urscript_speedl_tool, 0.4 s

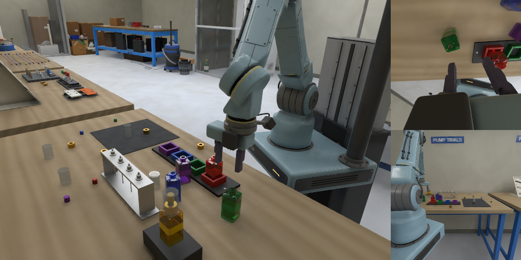R 99 318 538, 0 100 1, -74 -1 67, 46. Base. Camera 448, 1 40 92, 100 -2 0

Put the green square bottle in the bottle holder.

speedl(in_tool([0.039, -0.061, 0.058, -0.01, -0.01, -0.21]), a=5)
rq_move(92)
set_base([0.000, 0.000, 0.000])
